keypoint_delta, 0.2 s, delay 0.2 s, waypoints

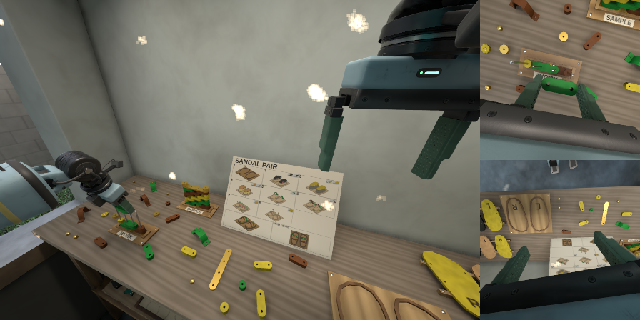R 178 97 191, 0 100 0, -99 0 16, 110. L -412 392 439, 5 95 32, 93 7 -35, 58. Base. Camera 548, 0 43 90, 100 0 0

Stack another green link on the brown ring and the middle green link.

R499499499501501501501501501 L502500506491499503509501497 B500500500
